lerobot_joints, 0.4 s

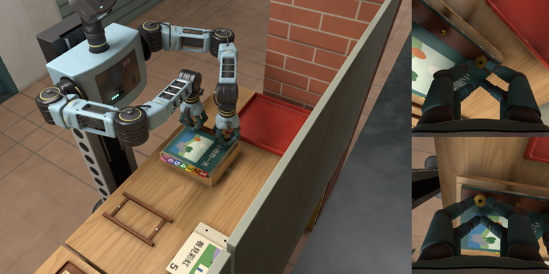R joints 90 -5 -96 92 -90 84 -92, 333 119 91, 0 0 -100, 99 16 0, 14, tips 19 -15 130, 19 15 130, -19 5 127, -19 -5 127. L joints 82 36 -86 97 -96 89 99, 483 120 91, 0 -1 -100, 79 61 -1, 13, tips 18 15 130, 19 -14 130, -19 -5 127, -19 5 127. Torso joints 679. Base. Camera 955 -671 1048, -41 57 -71, 84 54 -5
{"right_j1.pos": 90.4, "right_j2.pos": -5.3, "right_j3.pos": -96.3, "right_j4.pos": 92.3, "right_j5.pos": -90.0, "right_j6.pos": 83.9, "right_j7.pos": -91.7, "right_grip.pos": 13, "right_thumb_x.pos": 18.7, "right_thumb_y.pos": -15.0, "right_thumb_z.pos": 130.0, "right_index_x.pos": 18.6, "right_index_y.pos": 15.3, "right_index_z.pos": 130.2, "right_middle_x.pos": -18.6, "right_middle_y.pos": 5.3, "right_middle_z.pos": 126.9, "right_ring_x.pos": -18.6, "right_ring_y.pos": -5.4, "right_ring_z.pos": 126.9, "left_j1.pos": 82.3, "left_j2.pos": 36.0, "left_j3.pos": -86.4, "left_j4.pos": 97.0, "left_j5.pos": -96.1, "left_j6.pos": 89.4, "left_j7.pos": 98.7, "left_grip.pos": 12, "left_thumb_x.pos": 17.7, "left_thumb_y.pos": 15.3, "left_thumb_z.pos": 130.0, "left_index_x.pos": 18.6, "left_index_y.pos": -14.0, "left_index_z.pos": 130.1, "left_middle_x.pos": -18.6, "left_middle_y.pos": -5.2, "left_middle_z.pos": 127.2, "left_ring_x.pos": -18.6, "left_ring_y.pos": 5.4, "left_ring_z.pos": 127.1, "t1.pos": 679.2, "forward.pos": 0.0, "left.pos": 0.0, "turn_left.pos": 0.0}

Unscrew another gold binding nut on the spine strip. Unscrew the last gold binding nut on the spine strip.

{"right_j1.pos": 90.3, "right_j2.pos": -7.6, "right_j3.pos": -96.2, "right_j4.pos": 87.0, "right_j5.pos": -89.9, "right_j6.pos": 84.0, "right_j7.pos": -154.5, "right_grip.pos": 0, "right_thumb_x.pos": 18.5, "right_thumb_y.pos": 2.8, "right_thumb_z.pos": 122.3, "right_index_x.pos": 18.6, "right_index_y.pos": -10.9, "right_index_z.pos": 116.7, "right_middle_x.pos": -18.6, "right_middle_y.pos": -10.7, "right_middle_z.pos": 117.4, "right_ring_x.pos": -18.6, "right_ring_y.pos": 11.4, "right_ring_z.pos": 117.1, "left_j1.pos": 80.4, "left_j2.pos": 38.3, "left_j3.pos": -83.9, "left_j4.pos": 97.1, "left_j5.pos": -97.7, "left_j6.pos": 90.7, "left_j7.pos": 156.5, "left_grip.pos": 0, "left_thumb_x.pos": 18.3, "left_thumb_y.pos": -1.4, "left_thumb_z.pos": 122.8, "left_index_x.pos": 16.6, "left_index_y.pos": 11.8, "left_index_z.pos": 116.1, "left_middle_x.pos": -18.6, "left_middle_y.pos": 11.6, "left_middle_z.pos": 117.3, "left_ring_x.pos": -18.6, "left_ring_y.pos": -11.4, "left_ring_z.pos": 117.1, "t1.pos": 679.3, "forward.pos": -0.2, "left.pos": 0.1, "turn_left.pos": 0.0}
